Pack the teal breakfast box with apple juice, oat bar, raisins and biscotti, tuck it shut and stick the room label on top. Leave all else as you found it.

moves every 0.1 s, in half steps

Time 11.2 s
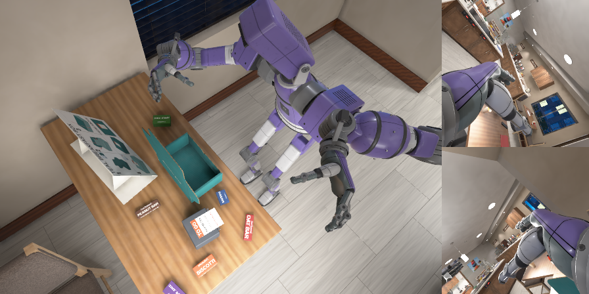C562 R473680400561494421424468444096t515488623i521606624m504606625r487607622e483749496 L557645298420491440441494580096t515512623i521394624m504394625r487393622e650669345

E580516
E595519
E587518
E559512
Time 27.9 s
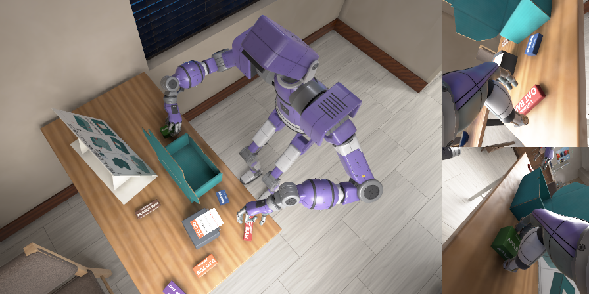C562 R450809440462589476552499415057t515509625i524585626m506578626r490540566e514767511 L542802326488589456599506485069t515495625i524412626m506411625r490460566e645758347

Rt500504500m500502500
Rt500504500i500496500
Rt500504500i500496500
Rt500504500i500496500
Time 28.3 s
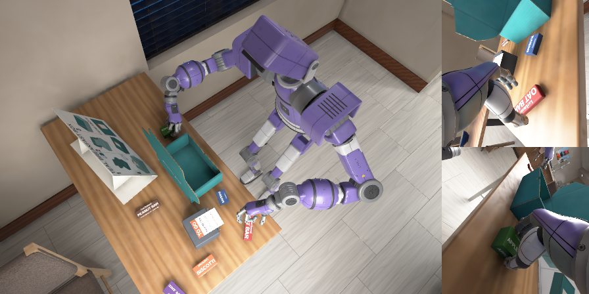C562 R450809440462589476552499415052t515514625i524580626m506580626r490540566e514767511 L542802326488589456599506485069t515495625i524412626m506411625r490460566e645758347

Rt500504500i500495500
Rt500504500i500495500
Rt500499500i500494500
Rt500507499i500496499m500496499r500500499
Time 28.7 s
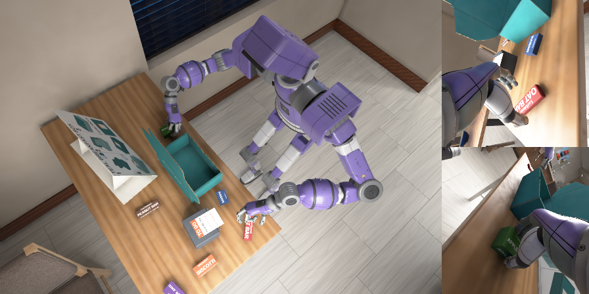C562 R450809440462589476552499415049t515514625i524576626m506580626r490540566e514767511 L542802326488589456599506485069t515495625i524412626m506411625r490460566e645758347

R501492498t501515497i499493498m500492498r500500497
R505476496t502524495i499491498m500489497
R509452491500498500500i499489498r500500497
R514426488i499487498m500490498r500500497
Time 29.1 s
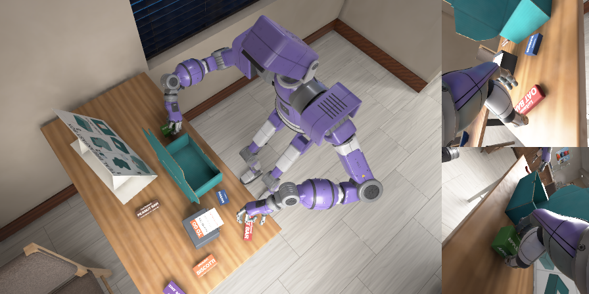C562 R452803439462589476553499415045t516517624i524577625m506577625r490540563e513766512 L542802326488589456599506485069t515495625i524412626m506411625r490460566e645758347

R519408477t501521496
R528402461r500500497
R533412443500498500500r500501497e467492484
R542434424
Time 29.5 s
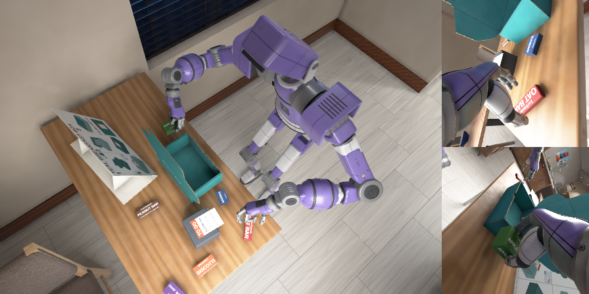C562 R457784430462589476554500416045t515517624i524577625m507577625r490541559e508762513 L542802326488589456599506485069t515495625i524412626m506411625r490460566e645758347

R547462410498496499500r500501497
R548484402498496499500
R548498399498496499500e478528431
R549506397498494499500r500501499e485532421
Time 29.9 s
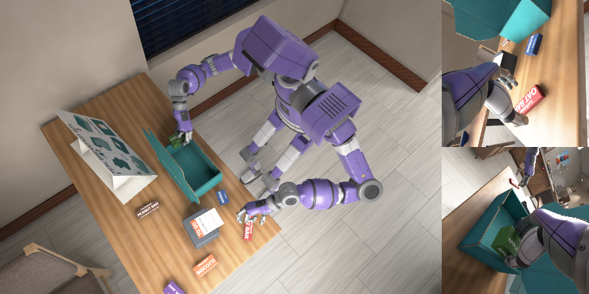C562 R467782410463589475556499417045t515517624i524576625m507577625r490542556e501766501 L542802326488589456599506485069t515495625i524412626m506411625r490460566e645758347

R549514400499492502500e492532418
R548520402499492502500
R550530403498492499500
R545542409498492499500
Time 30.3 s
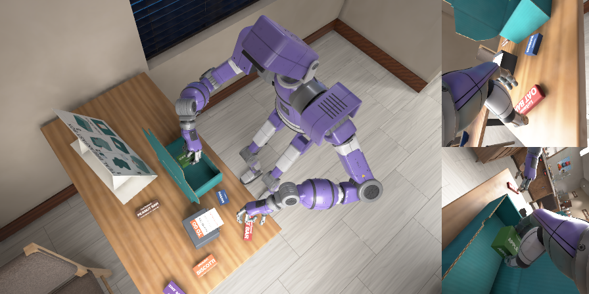C562 R477787389465589473560499420045t515517624i524576625m507577625r490543556e500772484 L542802326488589456599506485069t515495625i524412626m506411625r490460566e645758347

R538560426
R529580449499496502500
R519582474
R509568491
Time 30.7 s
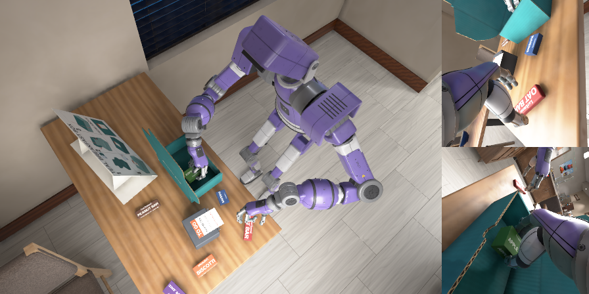C562 R483802380465589472562500422045t515517624i524576625m507577625r490543556e505776477 L542802326488589456599506485069t515495625i524412626m506411625r490460566e645758347

R503548500e522512503
R502534501
R502524501
hold
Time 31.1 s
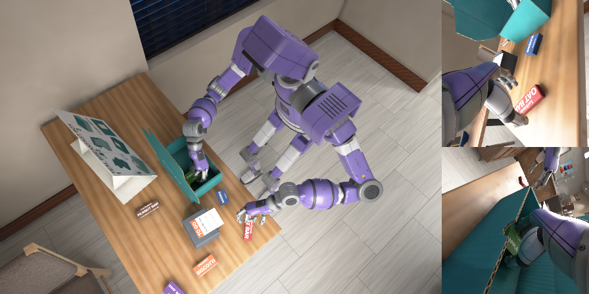C562 R483808380465589471562499422045t515517624i524576625m507577625r490543556e508778478 L542802326488589456599506485069t515495625i524412626m506411625r490460566e645758347

hold
hold
Rt501512498i499493499m500495499 L500518497t500496500i500504500m500505500
R500498500t500501500i500499500m500499500 L497532493
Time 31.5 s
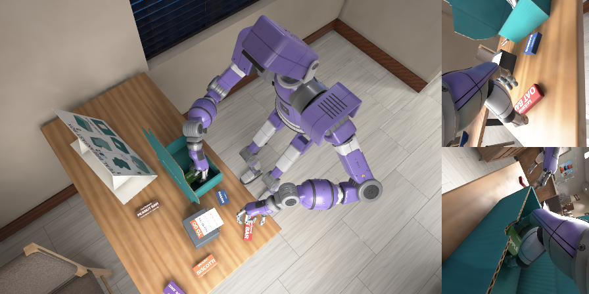C562 R483808380464589471562499422045t515517624i524577625m507577625r490543556e509778478 L542805326488589456599506485065t515494625i524413626m506414625r490460566e645758348

Rt500499500i500501500m500501500 L497538490t500496500i500504500m500505500
R500494500t500499500i500502500m500502500 L499532492t500496500i500505500m500505500
R500482500498504496500t500499500i500502500m500502500 L499520494t500496500m500505500
R499464502497508493500t500498500i500503500m500503500 Lt500496500i500505500m500505500
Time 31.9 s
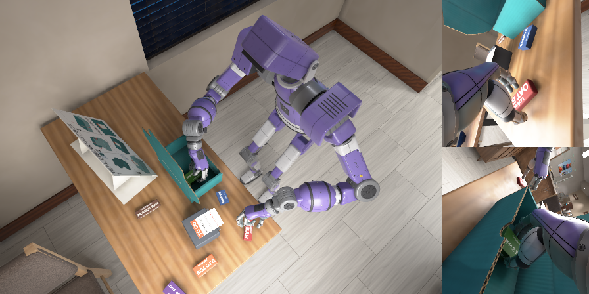C562 R483806380465589471561498420050t515514624i524579625m507579625r490543556e508778478 L541810324488589456599506485055t515489625i524419626m506420625r490460566e644760349

R497440510497514488500t500495500i500504500m500504500r500499503 Lt500496500i500505500m500505500
R491418523494520481500t500496500r500498506 Lt500496500i500505500m500505500
R483412542491528471500t500498500r501497507 Lt500496500i500505500m500505500
R475420559488536465500i499501500r500499506e506496536 Lt500496500i500505500m500505500
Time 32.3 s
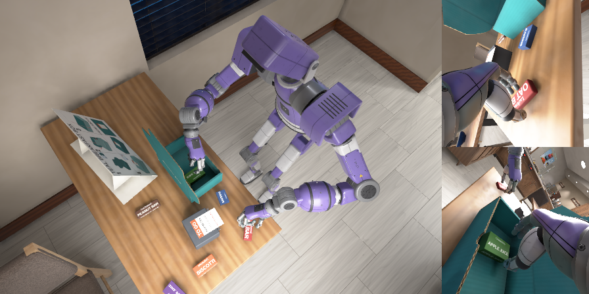C562 R481789386475592471545485412057t515511624i524582625m507583625r490540562e506777480 L541810324488589456599506485044t515485625i524425626m506426625r490460566e644760349

R470434577488540462500r500500504e518498550 Lt500496500i500506500m500505500
R467442584486542461500e523496558 Lt500495500i500506500m500505500
R464446592486542461500r500500502e523494561 Lt500495500i500506500m500505500
R464446592488542462500e525494555 Lt500495500i500506500m500505500
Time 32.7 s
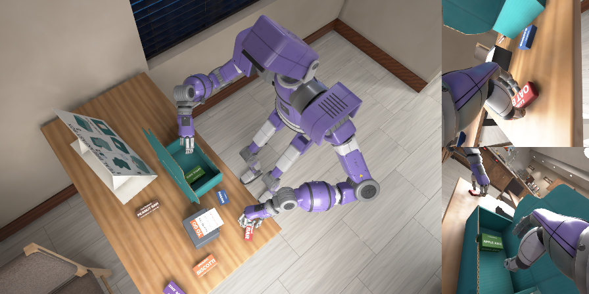C562 R475777403492594467512468406057t515511624i523583625m507583625r490540566e510776491 L542810324488589456599506485033t515480625i524432626m506432625r490460566e644760349

R465448590488540465500e522494548 Lt500495500i500506500m500505500
R467450584488538465500e521492542 L500500500t499500500i500501500m500505500
R476462569491530471500e517494532 Lt500497499i500503499m500501499
R481472550494522481500 Lt501489498i499506498m500503498r500500498
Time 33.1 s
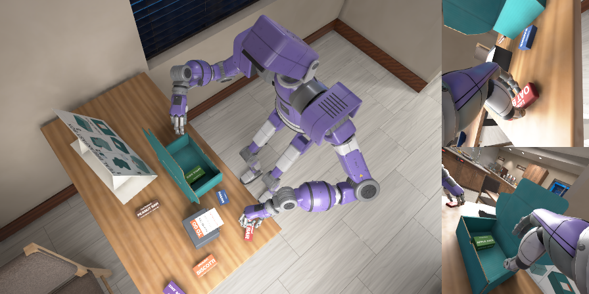C562 R469768419503592460481461410057t515511624i523583625m507583625r490540566e515774500 L541810324488589456599506485031t515480625i524433626m506435625r490460566e644760349

R489486526497512490500 Lt502480495i498510497m500506497r500500497
Lt502475494i498512497m500509497
R499500502501500498500 Lr500500497
Lt502477494r500500497
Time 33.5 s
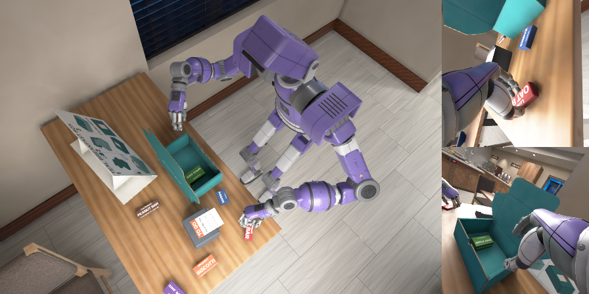C562 R469767421505591460477462410057t515511624i523583625m507583625r490540566e515774501 L542810324488589456599506485028t515477624i524433626m506435625r490460563e644760349

Lt502478494i498513496m500510496
L500500503r500500497
L498488513500502500500
L494472525500504500500r500499497
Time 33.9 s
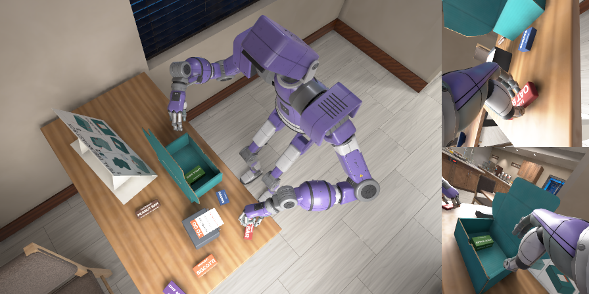C562 R469767421505591460478462410057t515511624i523583625m507583625r490540566e515774501 L541809326488589456599506484028t515477624i524434626m507435625r490460559e644760349

L486450544500508500500
L476434561500510500500
L460428570500514500500r500499498
L444432565500518500500
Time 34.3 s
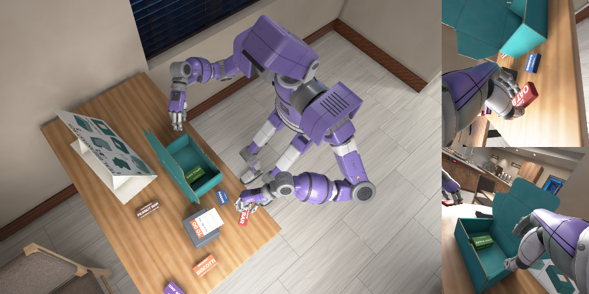C562 R469767421505591460478462410057t515511624i523583625m507583625r490540566e515774501 L537797337485589457597506478028t515477624i524434626m507435625r490459557e641762347

L428440557500526500500
L414448552502532501500
L406460546502534501500
L400466547500534500500
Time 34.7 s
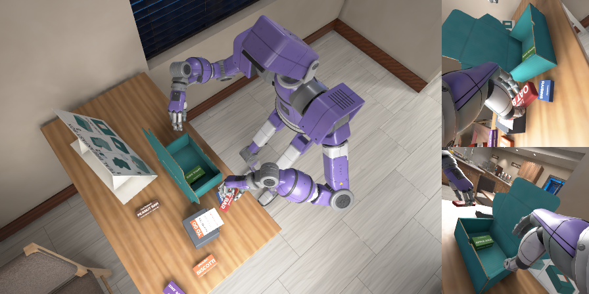C562 R469767421505591460478462410057t515511624i523583625m507583625r490540566e515774501 L517786349475589461590506456028t515477624i524434626m507435625r490458556e621767342

L406474553500530500500
L409478563502526501500
L416486573502520501500e397520524
R500500500 L421490584500516500500e398520536
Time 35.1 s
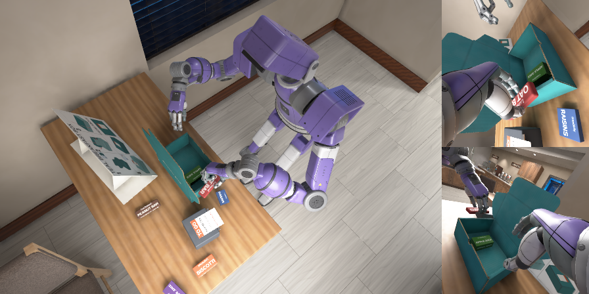C562 R469767421505591460478462410057t515511624i523583625m507583625r490540566e515774501 L498782363469589466581506441028t515477624i524434626m507435625r490458556e598770342

L428496591500514500500e407516544
L431500593502512501500t503478494r500499499
L436510590502512501500
L436522590502514501500
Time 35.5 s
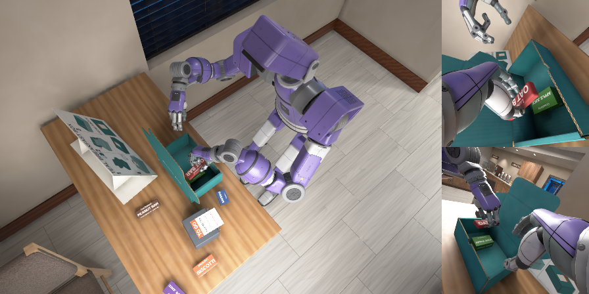C562 R468767421505591460478462410057t515511624i523583625m507583625r490540566e515774501 L484783381467589469575506434028t515477624i524433626m507435625r490457555e580772352

L439544579500516500500
L442564567499518502500
L452582547500518503500
L462586529502518501500
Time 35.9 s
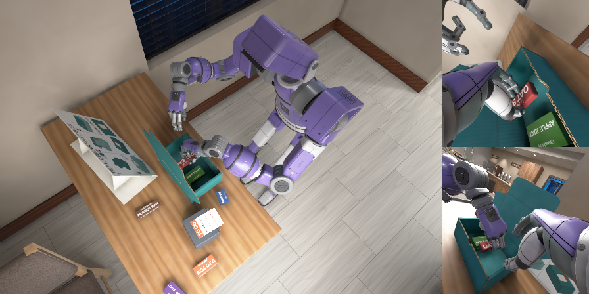C562 R468767421505591460478462410057t515511624i523583625m507583625r490540566e515774501 L473797394463589474566506425028t515477624i524433626m507435625r490457555e571773360

L474576516502514501500
L484556508502510501500
L493540503
L497528500
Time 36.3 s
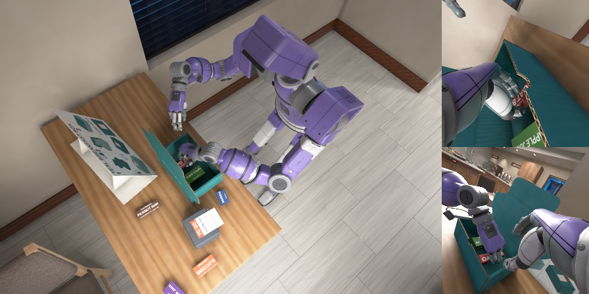C562 R468767421505591460478462410057t515511624i523583625m507583625r490540566e515774501 L469808396461589476562506422028t515477624i524433626m507435625r490457555e570774362

L500516500
Lt504478494m499511495
hold
hold
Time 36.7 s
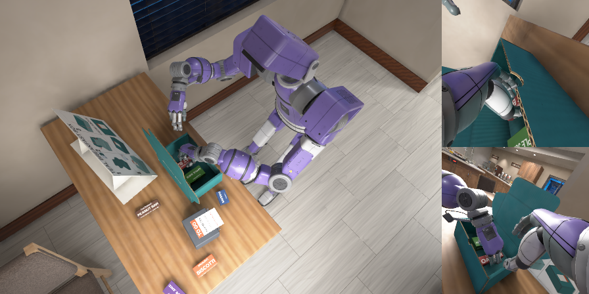C562 R468767421505591460478462410057t515511624i523583625m507583625r490540566e515774501 L469809396461589477562506422028t516477624i524433626m506435625r490457555e570774363

R501500498
R501498491498498499500
R503492482497496500500
R505486469496494499500e483504476
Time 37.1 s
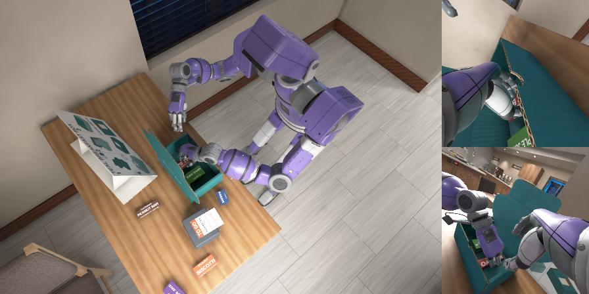C562 R469766419506591459479461410057t515511624i523583625m507583625r490540566e514774500 L469809396461589477562506422028t517477624i524433626m506435625r490457555e570774363

R510478455496492499500e477506464 Lt501478494i499513496m499510496
R515472442494490498500e468504455
R519462432493488500500e460498449
R525456424494486501500e456494441
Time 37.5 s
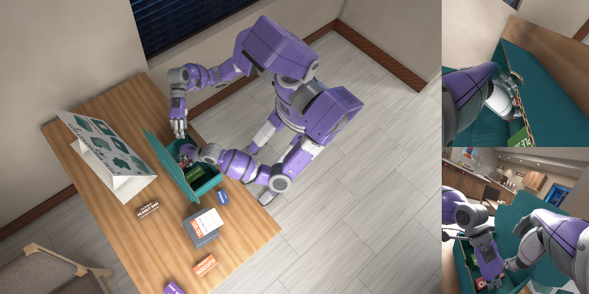C562 R472759406510589456486457411057t515511624i523583625m507583625r490540566e508774492 L469809396461589476562506422028t516477624i524434626m506435625r490457555e570774363

R532448417494482501500e450488432
R540442413495480504500e446482424
R547436410497478505500e444474421
R553430412499478509500e440464418
